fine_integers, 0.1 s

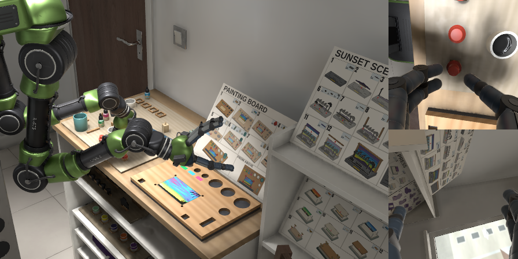R 398 -549 1196, 68 -69 24, -17 17 97, 126, tips 0 -75 146, 12 74 147, -12 74 147. L 437 30 885, -9 0 -100, 100 -1 -9, 28, tips 0 23 145, 12 -22 146, -12 -22 146. Base. Camera -429 -1413 1952, 55 66 -51, 77 -64 1
39769,-54942,119596,12557,5098,6551,12610,0,-7491,14556,1152,7370,14671,-1151,7370,14671,43651,2996,88525,-21885,-21641,1021,2792,0,2274,14535,1151,-2210,14628,-1152,-2246,14641,0,0,0

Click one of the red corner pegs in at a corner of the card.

39760,-54933,119601,12548,5094,6552,12610,0,-7483,14560,1152,7360,14675,-1151,7360,14675,43668,2836,87664,-21883,-21640,1015,2731,0,2282,14531,1152,-2253,14653,-1151,-2234,14647,-7,2,0
